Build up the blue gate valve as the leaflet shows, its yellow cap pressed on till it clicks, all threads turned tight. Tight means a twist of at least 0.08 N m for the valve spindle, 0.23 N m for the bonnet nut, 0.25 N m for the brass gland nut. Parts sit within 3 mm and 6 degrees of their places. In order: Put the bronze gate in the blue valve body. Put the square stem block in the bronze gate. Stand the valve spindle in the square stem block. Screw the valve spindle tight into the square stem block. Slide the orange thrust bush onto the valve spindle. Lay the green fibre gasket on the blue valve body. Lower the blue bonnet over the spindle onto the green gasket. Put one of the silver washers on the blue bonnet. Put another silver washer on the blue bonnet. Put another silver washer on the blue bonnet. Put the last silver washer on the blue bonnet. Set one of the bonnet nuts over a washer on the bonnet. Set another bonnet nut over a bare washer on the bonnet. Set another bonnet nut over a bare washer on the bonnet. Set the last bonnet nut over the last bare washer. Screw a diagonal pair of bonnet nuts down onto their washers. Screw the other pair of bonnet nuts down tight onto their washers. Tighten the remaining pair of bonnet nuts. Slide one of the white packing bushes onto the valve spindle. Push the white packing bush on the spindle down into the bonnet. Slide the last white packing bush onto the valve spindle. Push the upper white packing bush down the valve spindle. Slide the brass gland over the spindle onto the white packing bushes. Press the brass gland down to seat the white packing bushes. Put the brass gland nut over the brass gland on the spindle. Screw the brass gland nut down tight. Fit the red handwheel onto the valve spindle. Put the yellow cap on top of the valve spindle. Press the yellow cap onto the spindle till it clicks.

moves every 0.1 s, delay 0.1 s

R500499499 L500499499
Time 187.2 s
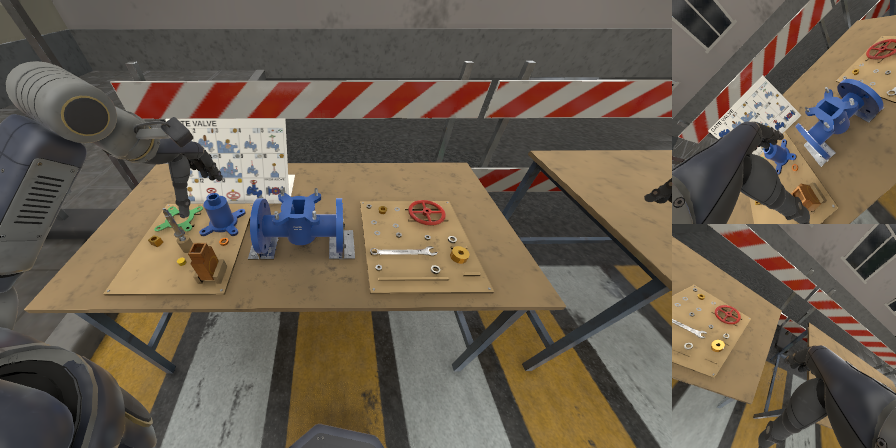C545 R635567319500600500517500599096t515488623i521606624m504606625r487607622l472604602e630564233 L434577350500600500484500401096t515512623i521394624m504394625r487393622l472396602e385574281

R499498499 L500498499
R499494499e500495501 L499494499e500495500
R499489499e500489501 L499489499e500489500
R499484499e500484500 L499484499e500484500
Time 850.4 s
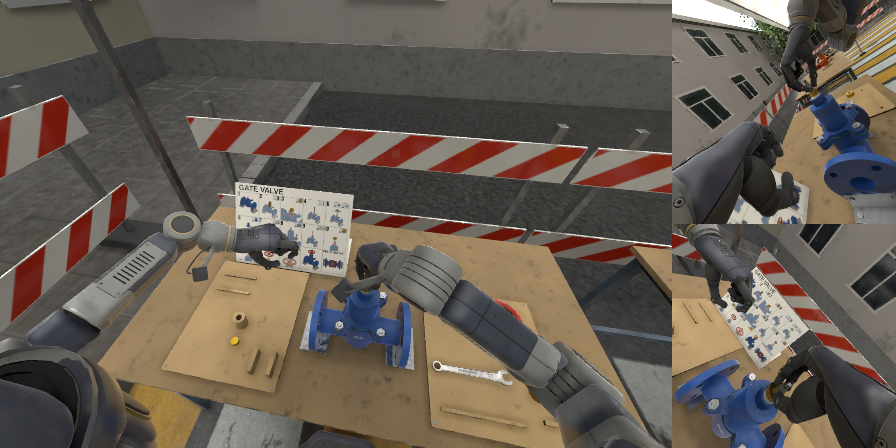C545 R518618325498600509476490597008t516536623i524559625m506559623r490542559l479541554e589611275 L470628346544589509413545481013t518473607i517433607m506457574r490460566l478461559e390598271

Rt500510497i499495498m500497499
Rt500507498i499496499m500498500r500501498
Rt500505499i499497499m500499500l500500499
Rt500503499i499498499m500501500r500500499
Rt500502500
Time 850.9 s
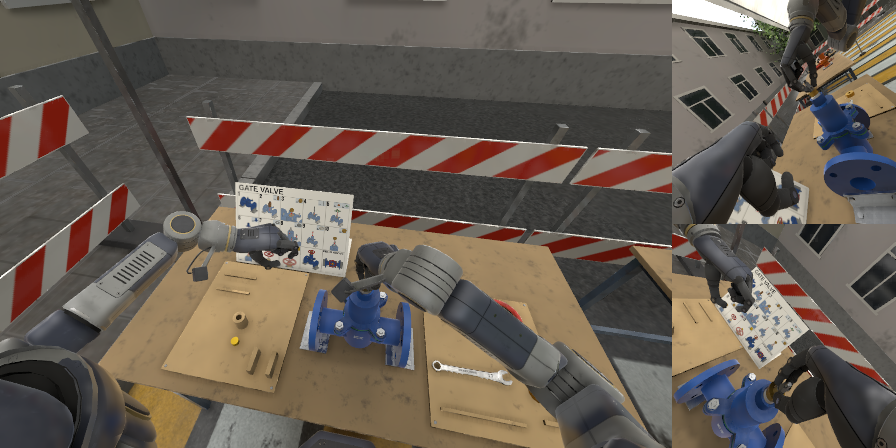C545 R518618325498600509476491597008t516537623i524560625m506559624r490543557l478542552e589611275 L470629346544589509413545481013t518473607i517433607m506457574r490460566l478461559e390598272

R501506500t499501500i499498500m500501500r500499501l501500501
R501506500t500505499i499496500m500498500
Rt500506498i499496499l500500501
Rt500502500i500499499m500499500r500501499l500500499
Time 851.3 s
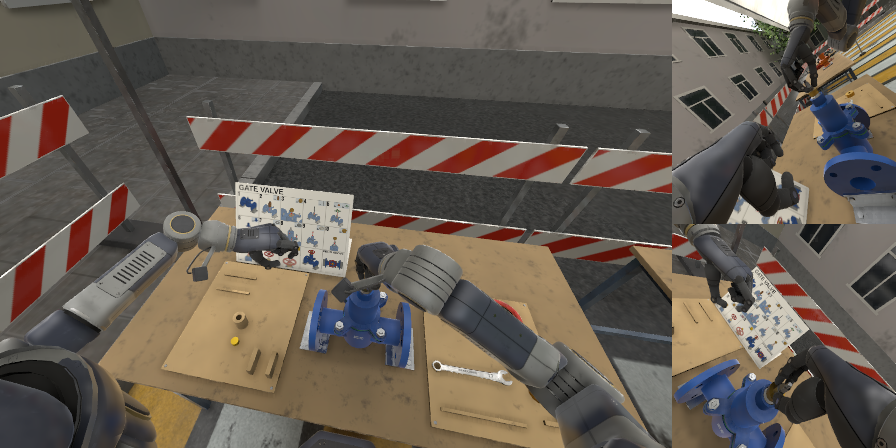C545 R518618325498600509476491597009t516536623i523560625m506561624r490542557l479541552e589611275 L470628346544589509413545481013t518473607i517433607m506457574r490460566l478461559e391598271

Rt500499500i500501499m500501499
R501506500l500500499
Rm500501500
R501506500
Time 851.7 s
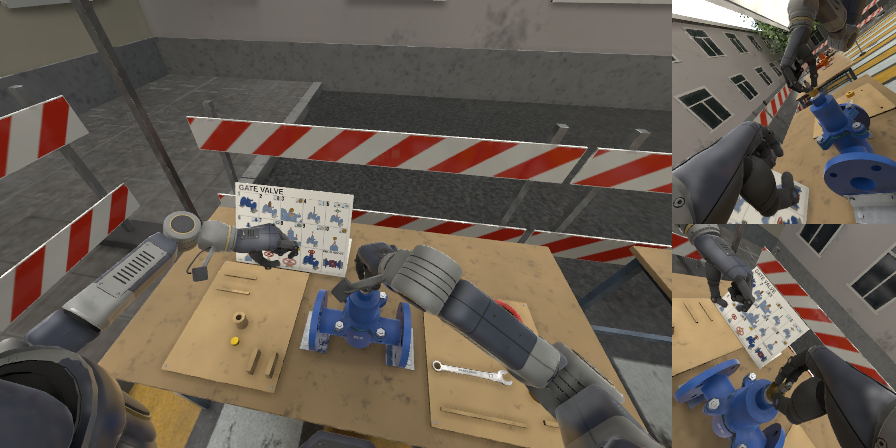C545 R518618325498600509476491597011t516535623i524561624m506561624r490543556l478541551e589611275 L470628346544589509413545481013t518473607i517433607m506457574r490460566l478461559e390598271

R501507500
hold
R501508500
Rt500499501i500499500
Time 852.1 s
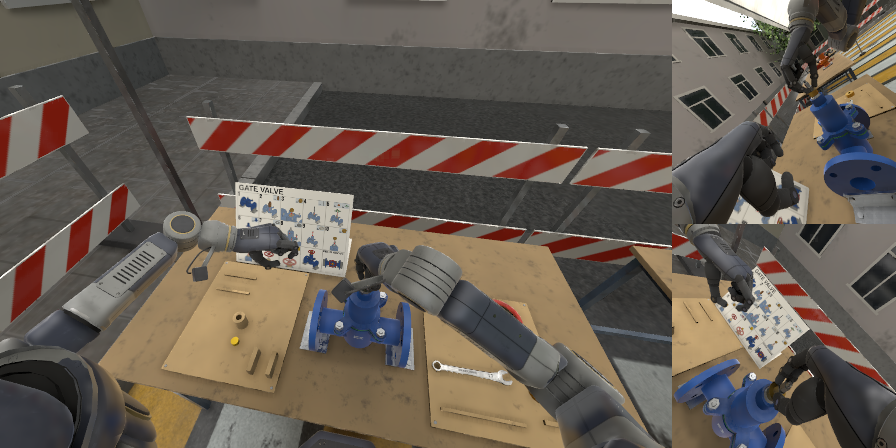C545 R518618325498600509476491597011t516535622i524561624m506562624r490543556l478541551e589611275 L470628346544589509413545481013t518473607i517433607m506457574r490460566l478461559e390598272

hold
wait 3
Ri500498500
Rt499498502
hold
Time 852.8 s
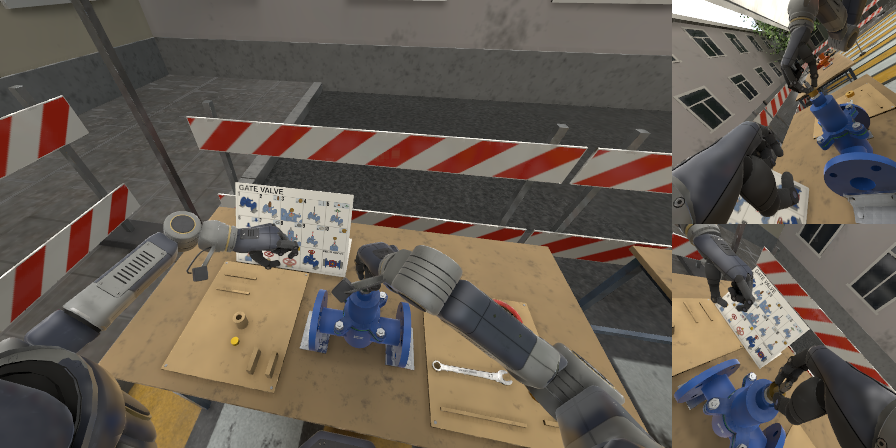C545 R518618325498600509476491597011t516536623i524561625m506562624r490543556l478541551e589611275 L470628347544589509413545481013t518473607i517433607m506457574r490460566l478461559e391598272

hold
R501509500
Rt499496501i500500499m500501500
R501510500
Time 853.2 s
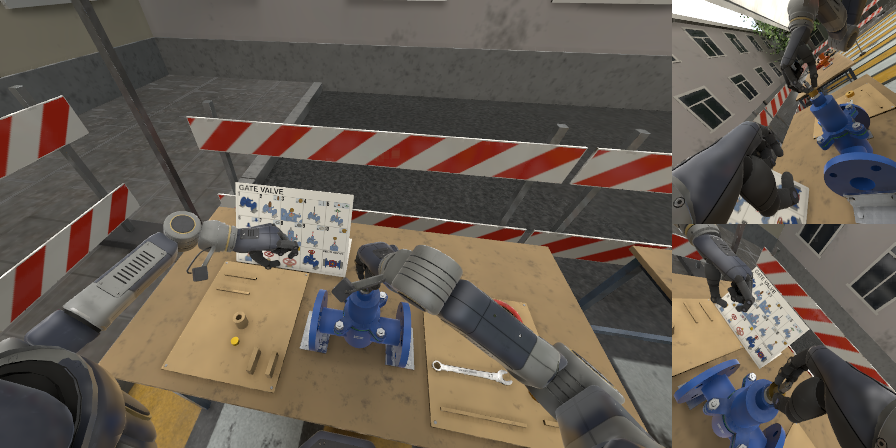C545 R518618325498600509476491597011t516536624i524561625m506562624r490543556l478541551e589611275 L470628347544589509413545481013t518473607i517433607m506457574r490460566l478461559e391598272

Rt499495501i499501499
R501511500
hold
R501512500t500494501
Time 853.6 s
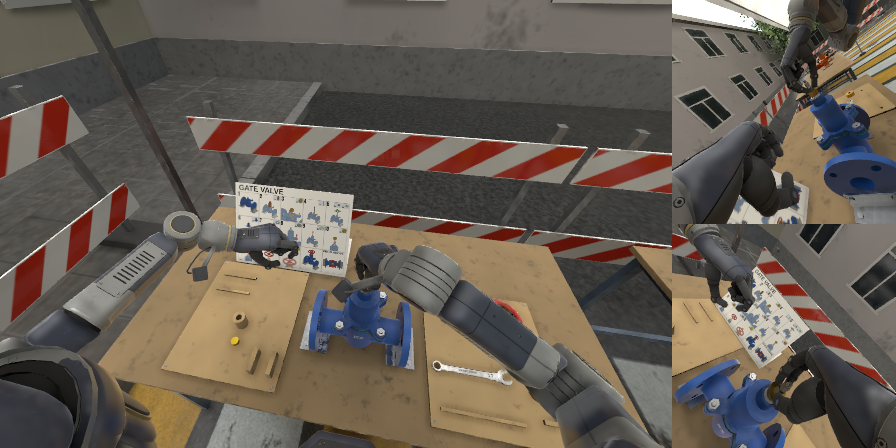C545 R518618325498600509476491597012t516535623i523562624m506563624r490543556l478541551e589612275 L470628347544589509413545481013t518473607i517433607m506457574r490460566l478461559e391598272

hold
R501513501
Rt500493502
R501512500i501500501
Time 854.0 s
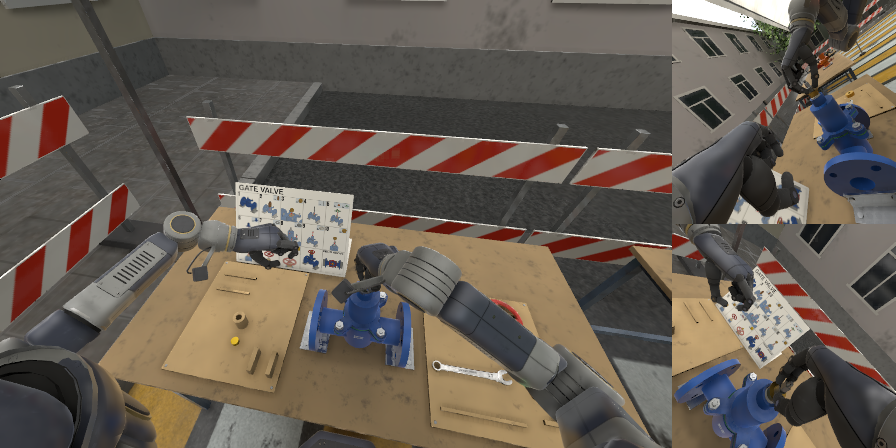C545 R518619325498600509476491597013t516535622i523562624m506562624r490543556l478541551e589612274 L470628347544589509413545481013t518473607i517433607m506457574r490460566l478461559e391598272

Rt499494502i501503501m500501501r500497510l501498508
Rt500502500i500500501m500498499r500497508l501498507
Rt500508498i499497499m500495498r500499503l501499503
Rt500505499i499497499m500496499r500500497l501501498
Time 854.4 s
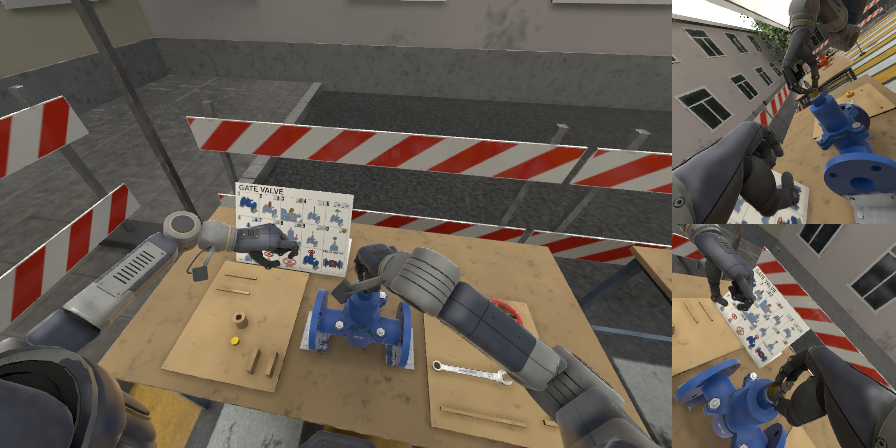C545 R518619325498600509476491597013t516535622i524563625m506563624r490540563l479539557e589612274 L470628347544589510413545481013t518473607i517433607m506457574r490460566l478461559e391598272

Rt500501501
Rm500498500r500500497l500501498
Rr500500497l500500498
Ri500497499l500500498
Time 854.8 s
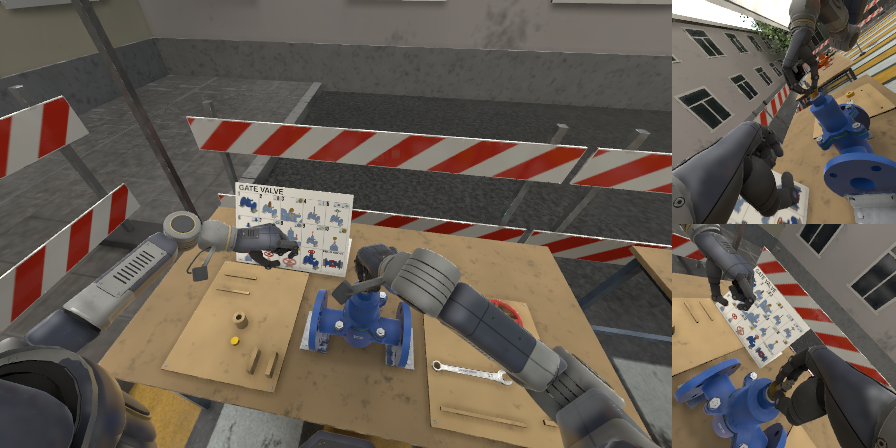C545 R518619325497600509476490597009t516538621i523564625m506561624r490540560l479540555e589612274 L470628347544589509413545481013t518473607i517433607m506457574r490460566l478461559e390598272

Rt499499502i500498500m500499500r500501498l500501498
Rt499497502i500499500
R500510501498500499500t499496502m501500500
R500511501t499494502i500500499r499501500l500500501
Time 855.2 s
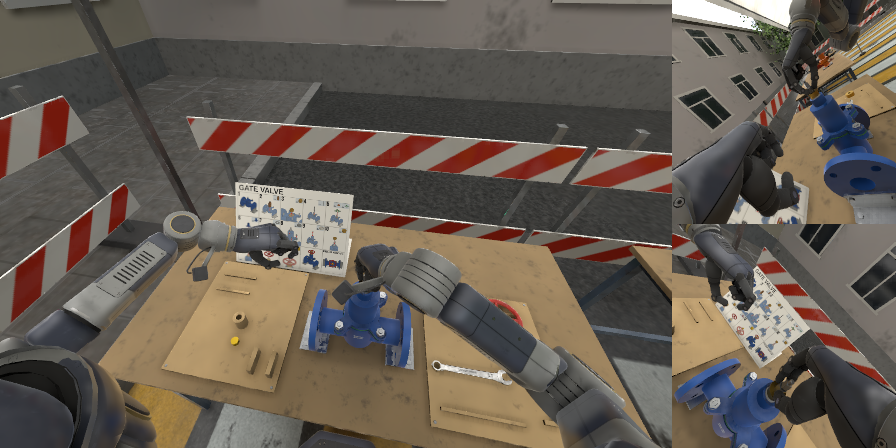C545 R518619325497600509476491597009t517539621i524564625m506562624r490541558l478541552e589612274 L470628347544589510413545481013t518473607i517433607m506457574r490460566l478461559e390598272

R500512500498500499500m500501501r499501502l500499502
Rt498493503i500501500r500500503
R500513500t499497502i500499500m500499500l501499502
R501514500t499501501i499497500m500497500r500499500l501500500
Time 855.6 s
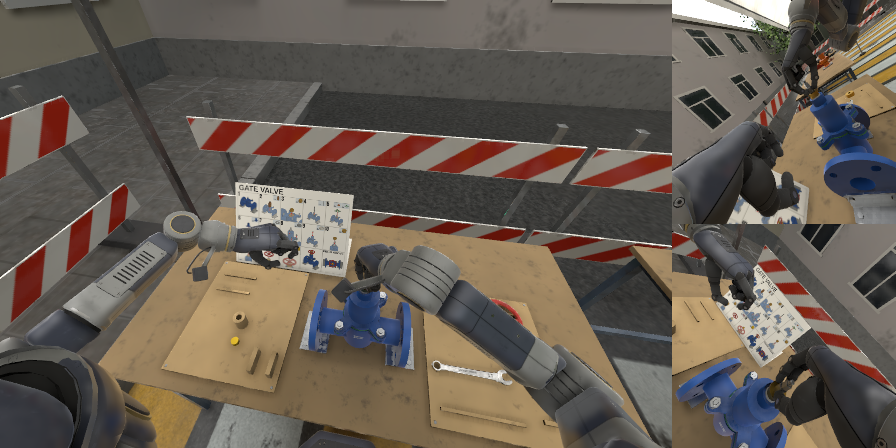C545 R518619325498600508476492597010t516538621i524564625m506562624r490542560l478541554e589612274 L470628347544589510413545481013t518473607i517433607m506457574r490460566l478461559e390598272

R501515500t500504500i499495499m500496499r500501498l500501498
Rt499502500i499496499m500497499
R500516500t499500501i500497499r500501498l500501498
R500517501t499498501m500498500r500501498
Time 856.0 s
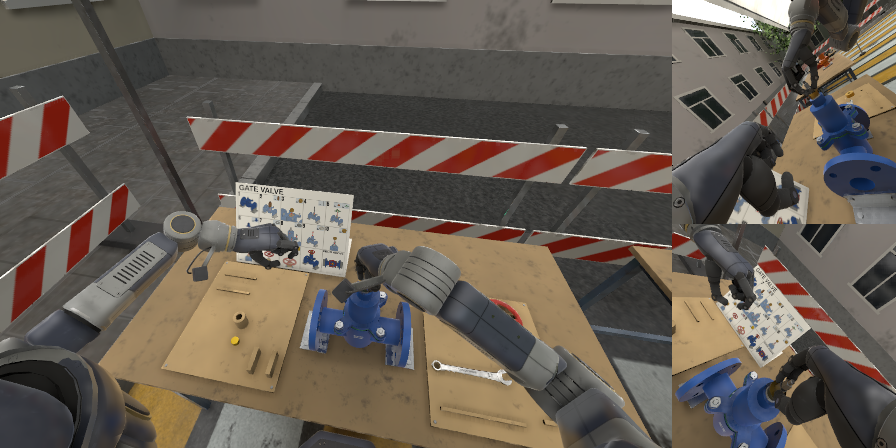C545 R518619326498600508476491597009t517539621i523564625m506562624r490542558l478541552e589612274 L470628347544589510413545481013t518473607i517433607m506457574r490460566l478461559e390598272

Ri500498499m500499500l500500499
Rt499500501i500497499m500498500
R500517500t499504500i499495499m500496500
Rt500508499i499493499m499494499
Ri499493498
Rr499500499
Rt500504499i499495498m500497499
Rt499501501i499496499m501498500
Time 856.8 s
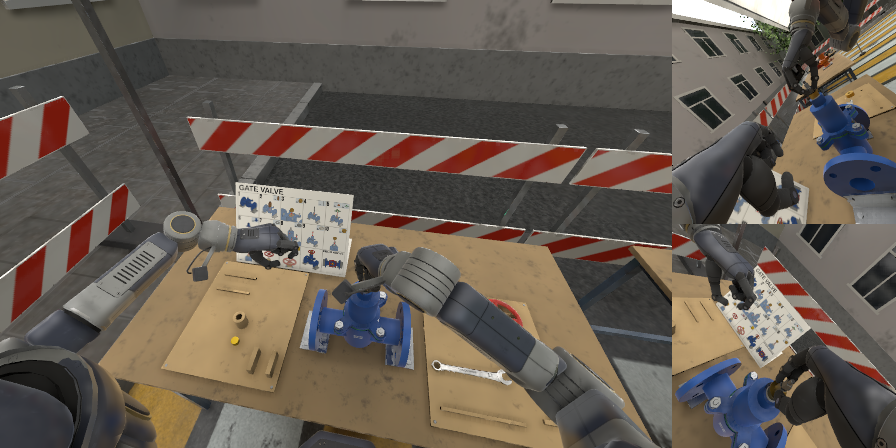C545 R518620326497600509476491597008t517539621i524564625m505561623r490543556l478541551e589612274 L470628347544589510413545481013t518473607i517433607m506457574r490460566l478461559e390598272

Rt499499501i500497499m501499500
Rt499500501i500496499
R500517501
R500517502495500498500t499502501i499495499m500498500
R500517502492500497500t499505500i499494499m500497500
R500517502491500497500m500497500
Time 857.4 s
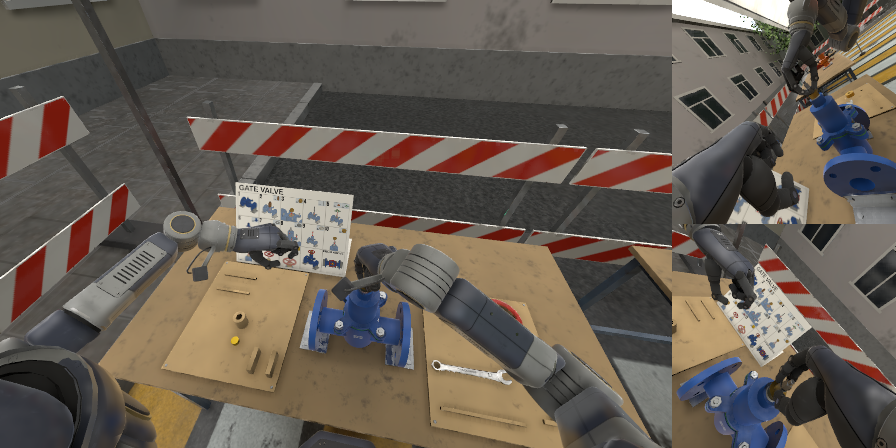C545 R518620326498600506476494597009t517538621i524564624m506560623r489543556l478541551e589612275 L470628347544589510413545481013t518473607i517433607m506457574r490460566l478461559e390598272

R500517501491500497500
R500518501491500497500t499503500i499497500m500499501
R501518500491500497500t499501500i499499500m500501501
R501518499491500497500t499500500i500501500m500503501
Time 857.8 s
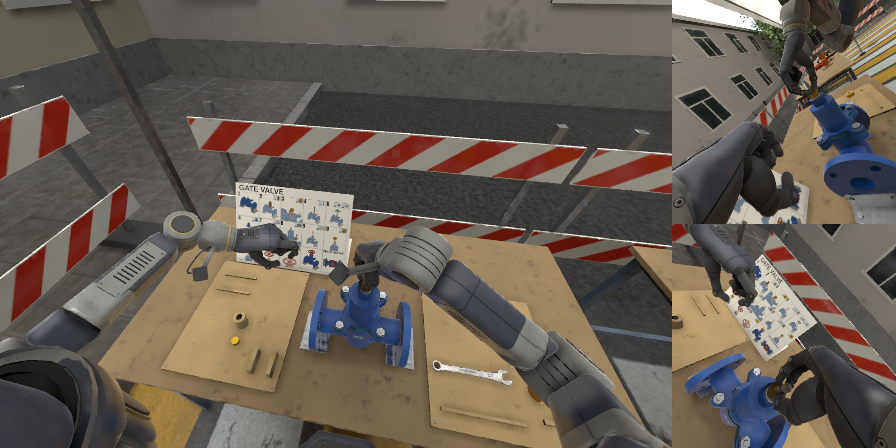C545 R518619327500600497476503597010t516535623i523562624m506557623r489543556l478541551e587609279 L470628347544589510413545481013t518473607i517433607m506457574r490460566l478461559e391598272

R501518498492500497500t499500500i500502501m500504502r500500501l501500501
Rt499499501m501505503r500499502l501499502
Rt500502500m501505503r500499503
R502517496t500504500i500502502m500504503r500500501
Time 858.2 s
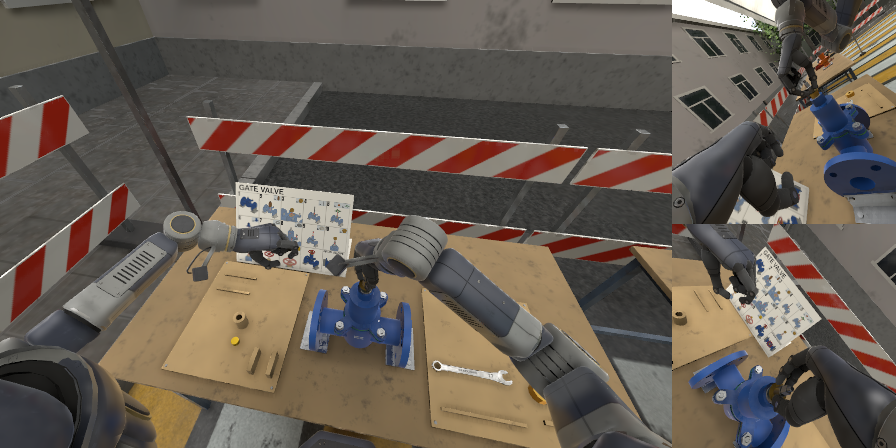C545 R518620327501600492476508597011t516532623i523561623m506557622r490542558l478541553e586608281 L470628347544589509413545481013t518473607i517433607m506457574r490460566l478461559e391598272

Rt500502500
Rt500501500i500503502m500505503
Rr500499501
Rt500499501m501506503r500499502l501500501
Ri501504502l501500502
Rt499499501r500500503l500499502
R503518496499500499500t499498501l500499502
R503518495502500500500i500504502m500506503r500499502l500500502
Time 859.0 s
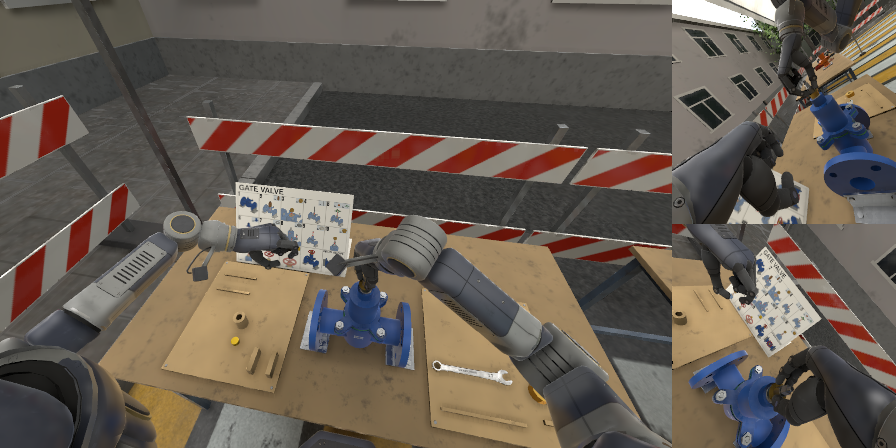C545 R518620327501600492476509597011t516533623i523561623m506557622r490541561l479540555e586607281 L470628347544589509413545481013t518473607i517433607m506457574r490460566l478461559e391598272

R503518495505499500500l501500502e507511483
R502519495506499500500r500499501
R503519496506500501500r500500501
R502519497506500501500
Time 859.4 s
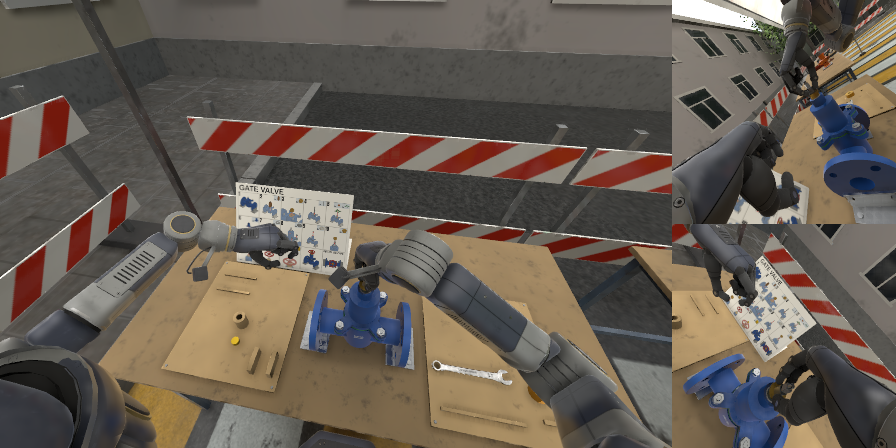C545 R518620326500600501475499597012t516534623i523562624m506559623r490540563l479539557e588610278 L470628347544589510413546481013t518473607i517433607m506457574r490460566l478461559e391598272

R502519498506500501500r500500501
R501519499505500501500
R501519500504500501500
R501518501503500500500
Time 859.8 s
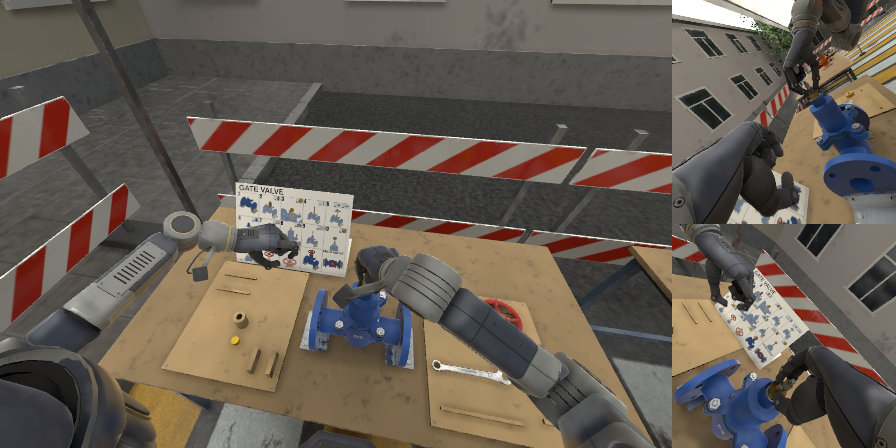C545 R518620325497599512476487596012t516536622i523564625m506562624r490540564l479539558e590614272 L470628347544589510413545481013t518473607i517433607m506457574r490460566l478461559e391598273

R500518502501500500500
R500518503
Rt500494502r500500499
hold
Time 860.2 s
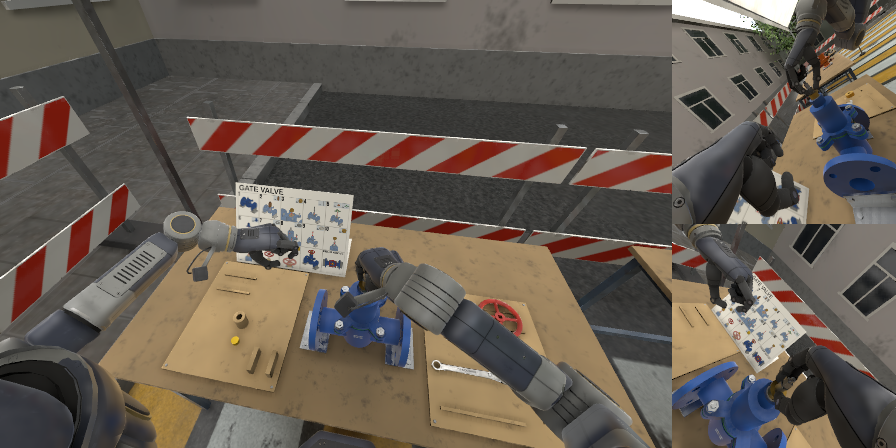C545 R518620325495599517476483596012t515537622i523565625m506563625r490540564l479539558e590615270 L470628347544589510413545481013t518473607i517433607m506457574r490460566l478461559e390598273

Rl500500499
Rt500498502i500497500m500498500r500501499
Rt500503501i500495499m500496499r500500497l500500498
Rt501505499i499494498m500495498r500500497l501501498
R500518503498500499500t500503500i499495498m500495499r500500497l501501498
R500518503495500498500t500501501i499496499m500496500r500501497l501501498
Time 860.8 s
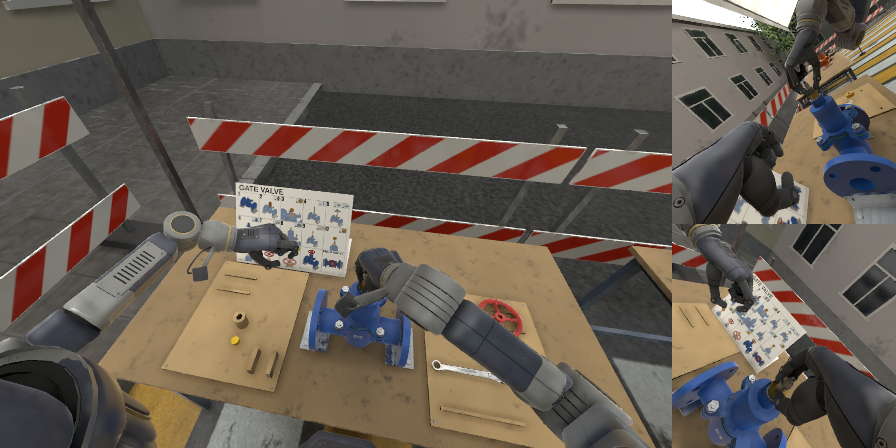C545 R518620325496599516476483595012t515537621i524565625m506563624r490541561l479540555e590615269 L470628347544589510413545481013t518473607i517433607m506457574r490460566l478461559e390598273

R500518503491501497500t500502501m500496500l500500498
R499518504489501497500t501505500i499494499m500495499r500501497l500500498
R499518504488500497500t501504500i499496499l500500498
R500519504488500497500t500500501i500499500m501500501r500501498l500501498
